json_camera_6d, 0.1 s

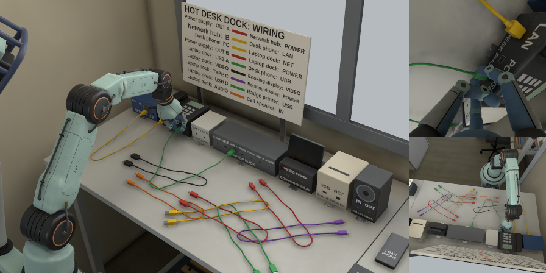R -106 -30 2008, 23 66 71, 65 -65 40, 21, tips 0 29 102, 13 1 147, -14 1 148. Base. Camera 1179, -7 -81 -58
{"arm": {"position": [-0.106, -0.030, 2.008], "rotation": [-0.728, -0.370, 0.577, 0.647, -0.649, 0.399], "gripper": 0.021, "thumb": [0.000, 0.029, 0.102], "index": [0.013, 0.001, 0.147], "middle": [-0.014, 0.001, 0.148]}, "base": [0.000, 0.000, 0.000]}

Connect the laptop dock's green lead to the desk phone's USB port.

{"arm": {"position": [-0.107, -0.030, 2.008], "rotation": [-0.728, -0.371, 0.576, 0.646, -0.651, 0.398], "gripper": 0.006, "thumb": [0.000, 0.028, 0.102], "index": [-0.009, 0.002, 0.137], "middle": [0.008, 0.003, 0.138]}, "base": [0.000, 0.000, 0.000]}
